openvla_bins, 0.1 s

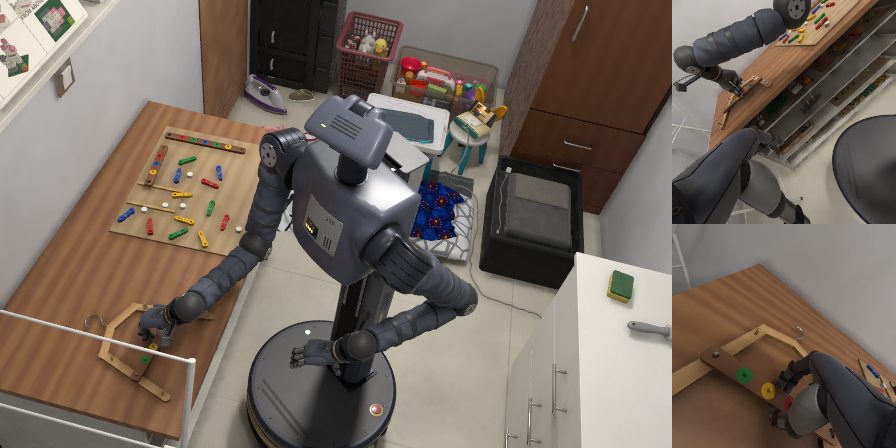R -488 314 1791, -10 66 74, -94 -30 14, 26, tips 16 23 125, 23 65 125, 7 65 125, -10 43 56, -22 42 51. L -51 380 1787, -11 66 75, 93 33 -15, 96, tips 15 12 123, 21 -106 124, 4 -106 125, -13 -107 122, -28 -104 102. Base. Camera 1622, 11 -66 -74

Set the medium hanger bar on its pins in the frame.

128 126 126 128 128 128 108 128 126 128 128 132 128 128 132 128 128 127 129 128 127 129 128 128 128 128 128 128 255 128 128 128 128 128 128 128 128 128 128 128 128 128 128 128 128 128 128
